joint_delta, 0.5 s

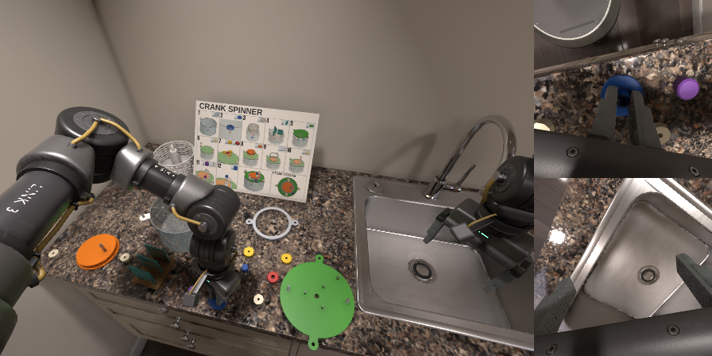R joints 120 47 -127 126 -67 8 -147, 430 -330 213, 0 0 -100, 76 65 0, 110. L joints 86 18 -121 117 -66 -10 157, 366 167 26, -12 7 -99, 50 87 0, 14. Torso joints 885. Base. Camera 132 10 676, 72 9 -69, 13 -99 0

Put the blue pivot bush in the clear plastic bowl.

R497502505500496499499500 L613677482594482553423486 B500500500
